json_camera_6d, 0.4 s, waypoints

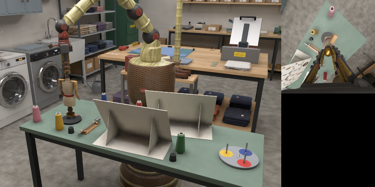R -467 -141 1681, 0 93 36, -28 -34 90, 25. Base. Camera 805, 1 -94 -35
{"arm": {"position": [-0.467, -0.141, 1.681], "rotation": [-0.961, 0.100, -0.258, -0.277, -0.342, 0.898], "gripper": 0.025}, "base": [0.000, 0.000, 0.000]}

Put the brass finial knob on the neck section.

{"arm": {"position": [-0.467, -0.138, 1.682], "rotation": [-0.961, 0.101, -0.257, -0.277, -0.342, 0.898], "gripper": 0.015}, "base": [0.000, 0.000, 0.000]}
